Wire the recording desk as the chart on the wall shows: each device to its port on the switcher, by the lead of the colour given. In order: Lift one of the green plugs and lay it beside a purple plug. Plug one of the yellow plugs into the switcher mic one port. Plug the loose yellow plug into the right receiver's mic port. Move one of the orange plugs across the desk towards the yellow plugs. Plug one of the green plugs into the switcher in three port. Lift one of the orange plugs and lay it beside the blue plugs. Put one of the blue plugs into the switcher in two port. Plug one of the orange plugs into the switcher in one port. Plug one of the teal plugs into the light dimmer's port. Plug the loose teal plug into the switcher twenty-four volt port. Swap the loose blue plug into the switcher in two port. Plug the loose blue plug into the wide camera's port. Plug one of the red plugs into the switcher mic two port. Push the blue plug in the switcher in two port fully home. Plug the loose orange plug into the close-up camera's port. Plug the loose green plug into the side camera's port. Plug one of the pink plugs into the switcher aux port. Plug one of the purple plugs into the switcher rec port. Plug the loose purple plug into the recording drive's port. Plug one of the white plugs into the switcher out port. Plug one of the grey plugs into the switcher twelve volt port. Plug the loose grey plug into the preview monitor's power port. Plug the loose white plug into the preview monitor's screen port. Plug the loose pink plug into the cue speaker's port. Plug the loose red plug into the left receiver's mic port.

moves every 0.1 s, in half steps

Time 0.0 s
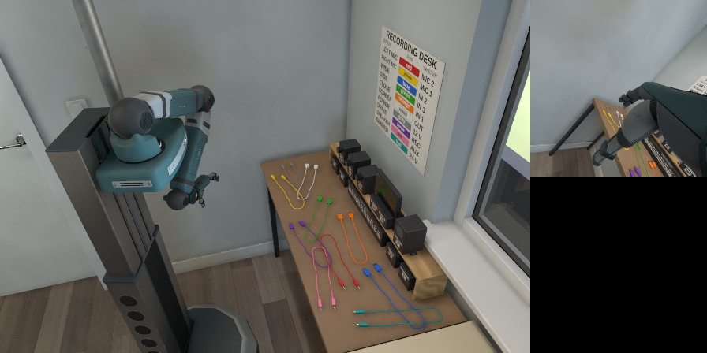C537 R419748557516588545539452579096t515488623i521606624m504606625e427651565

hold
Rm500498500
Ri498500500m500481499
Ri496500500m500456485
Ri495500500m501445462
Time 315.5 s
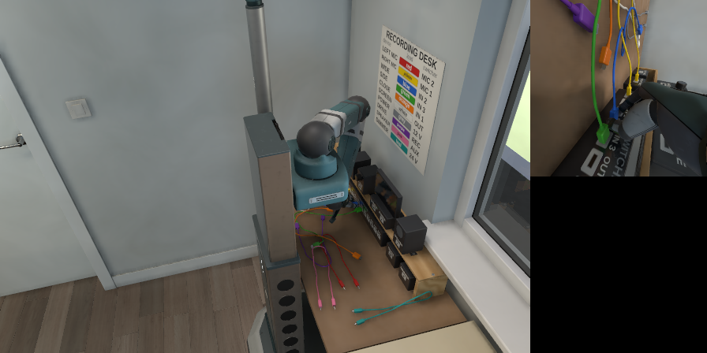C537 R571795577574565516475504597001t522540622i516567626m506545563e567681581

R504500501507512512500
R502500500503504505500i504470488
hold
Rt500521490
hold
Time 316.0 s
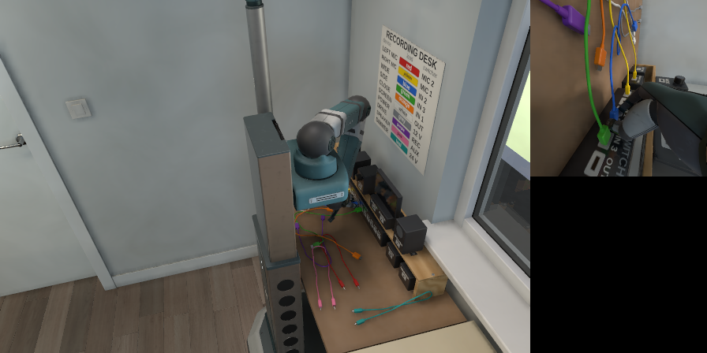C537 R571795577572567516477502597002t521539622i515567626m506545563e567681581

hold
R504500499
R507500497500500498500
R509500498494494490500t501522490
R513500499490488481500
R517500498487484476500
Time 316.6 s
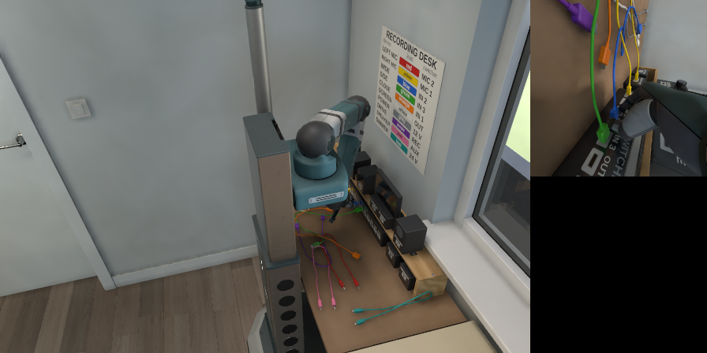C537 R571795576575564516474506596001t522541621i515568626m506545563e567681581

R519502498486484474500
R522502501486484474500t495516493i505466487
R524502502487486476500
R524502502492492484500
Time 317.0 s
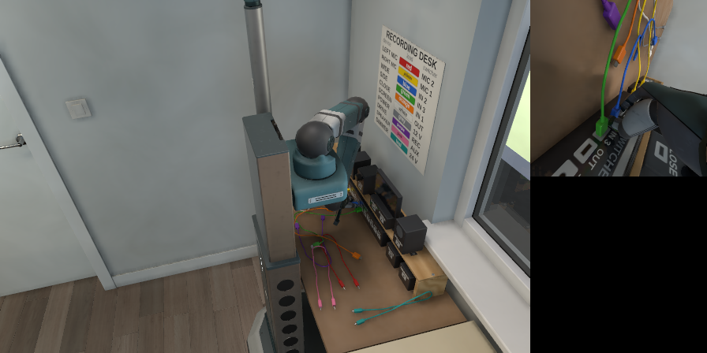C537 R572794576583552521463522590000t524544621i516570627m506545563e566682581

R524504504497500495500
R518504502506510508500
R514502503514518518500
R510502502517522525500
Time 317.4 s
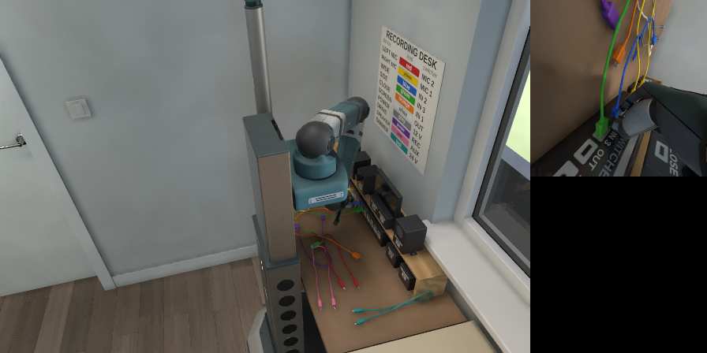C537 R572794576581555520465518592000t523543621i516569627m506545563e566682581

R505502503517522525500
R508502502515520522500
R508502502512518519500
R510502500507512512500t499519491i504468487
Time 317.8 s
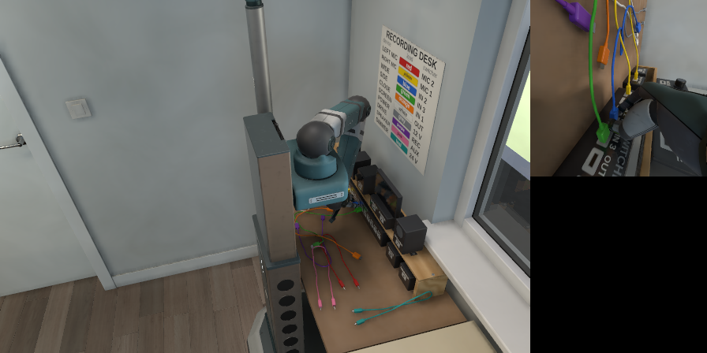C537 R571795576573566516476503597002t520539622i517567626m506545563e567681581

R508502500
Rt500521490i504469488
hold
R510500500
hold
